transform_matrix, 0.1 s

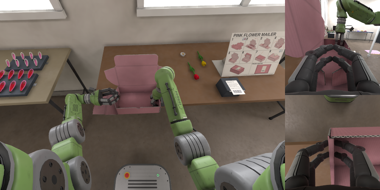R 506 -100 800, 4 1 -100, -4 100 1, 9, tips 18 -14 142, 18 11 142, -18 11 142, -18 -14 142. L 524 154 856, 12 -99 3, -99 -12 2, 0, tips 18 8 146, 18 -5 146, -18 -6 145, -18 7 145. Base. Head 0 55. Camera 104 1 1463, 57 0 -82, 0 -100 0
right matrix: -0.998 -0.045 0.041 0.506 -0.044 0.999 0.008 -0.100 -0.042 0.006 -0.999 0.800; gripper: 0.009; thumb: 0.018 -0.014 0.142; index: 0.018 0.011 0.142; middle: -0.018 0.011 0.142; ring: -0.018 -0.014 0.142
left matrix: 0.016 -0.993 0.120 0.524 0.030 -0.120 -0.992 0.154 0.999 0.019 0.028 0.856; gripper: 0.000; thumb: 0.018 0.008 0.146; index: 0.018 -0.005 0.146; middle: -0.018 -0.006 0.145; ring: -0.018 0.007 0.145
base: 0.000 0.000 0.000
head: -0.002 0.960

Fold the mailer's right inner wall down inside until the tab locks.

right matrix: -0.998 -0.045 0.041 0.506 -0.045 0.999 0.008 -0.100 -0.041 0.006 -0.999 0.789; gripper: 0.007; thumb: 0.018 -0.014 0.143; index: 0.018 0.009 0.141; middle: -0.018 0.009 0.141; ring: -0.018 -0.013 0.142
left matrix: 0.017 -0.993 0.118 0.523 0.033 -0.117 -0.993 0.153 0.999 0.021 0.031 0.853; thumb: 0.018 0.005 0.145; index: 0.018 -0.001 0.144; middle: -0.018 -0.005 0.144; ring: -0.018 0.004 0.144
